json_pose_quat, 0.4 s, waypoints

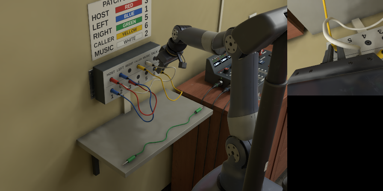R 569 -99 199, 49 3 -87, -5 100 0, 13. Camera -412 912 953, 62 -58 -53, -68 -73 0
{"arm": {"position": [0.569, -0.099, 0.199], "rotation": [0.255, -0.025, 0.967, 0.007], "gripper": 0.013}}

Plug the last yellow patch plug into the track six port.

{"arm": {"position": [0.583, -0.098, 0.199], "rotation": [0.269, -0.024, 0.963, 0.005], "gripper": 0.000}}
